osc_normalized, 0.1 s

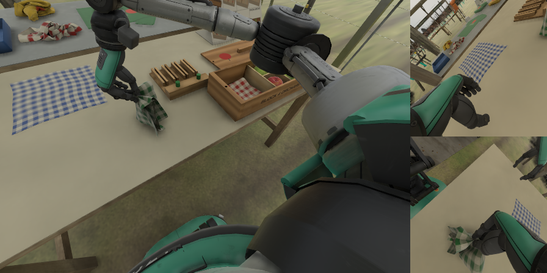R 512 -66 137, 4 -38 -92, -6 92 -38, 0, tips 13 37 125, 21 49 125, 3 48 125, -12 47 122, -27 48 109. L 527 304 129, -1 0 -100, -95 31 1, 56, tips 15 -11 125, 21 -83 126, 4 -82 126, -12 -83 122, -28 -85 109. Base. Head -31 49. Camera 124 -41 454, 46 -35 -82, -52 -85 7

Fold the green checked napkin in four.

[-0.003, 0.027, -0.021, -0.011, -0.001, 0.001, 1.00, 0.000, 0.000, 0.000, 0.000, 0.000, 0.000, 0.000, 0.000, 0.000, 0.000, 0.000, 0.000, 0.000, 0.000, 0.000, 0.000, 0.000, 0.000, 0.000, 0.000, 0.000, -0.17, 0.000, 0.000, 0.000, 0.000, 0.000, 0.000, 0.000, 0.000, 0.000, 0.000, 0.000, 0.000, 0.000, 0.000, 0.000, 0.000, 0.000, 0.000, 0.000, 0.000]
